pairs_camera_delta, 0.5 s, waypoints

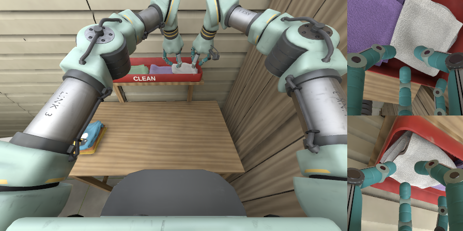R 119 -279 610, -11 33 94, -99 -4 -11, 30, tips 0 -23 146, 20 12 147, -20 11 146. L 10 -280 610, 13 33 94, 50 -83 22, 30, tips 0 23 147, 20 -12 147, -20 -11 147. Base. Head 0 48. Camera 700, 0 -66 -75

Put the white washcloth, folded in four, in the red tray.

R: position x=+8 y=-25 z=-52 rotation rx=-1.3 ry=+0.2 rz=+0.4 grip=+1 thumb thumb_x=+0 thumb_y=+0 thumb_z=+0 index index_x=+0 index_y=+0 index_z=+0 middle middle_x=+0 middle_y=+0 middle_z=+0 | L: position x=-7 y=-27 z=-52 rotation rx=-1.4 ry=+0.0 rz=+0.1 grip=+1 thumb thumb_x=+0 thumb_y=+0 thumb_z=+0 index index_x=+0 index_y=+0 index_z=+0 middle middle_x=+0 middle_y=+0 middle_z=+0 | base forward=+0 left=+0 turn_left=+0.0
